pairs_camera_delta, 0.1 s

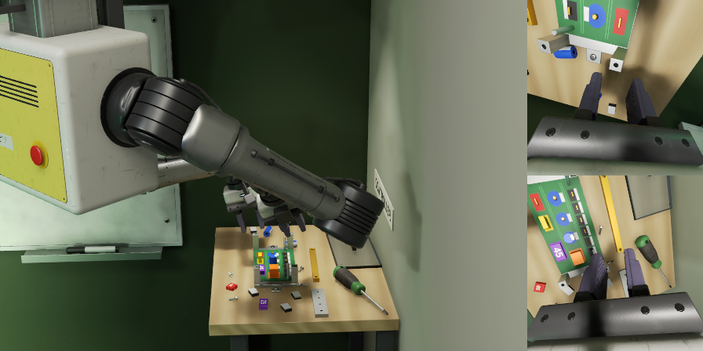R 67 110 1874, 37 67 64, 92 -34 -18, 25. L -28 119 2065, 23 93 29, -97 22 7, 34. Base. Camera 884, -2 -94 -34

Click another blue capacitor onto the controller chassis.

R: position x=+0 y=+0 z=+0 rotation rx=-0.2 ry=+0.0 rz=+0.1 | L: position x=+23 y=-6 z=+39 rotation rx=+3.3 ry=+7.6 rz=+11.4 | base forward=+0 left=+0 turn_left=+0.0
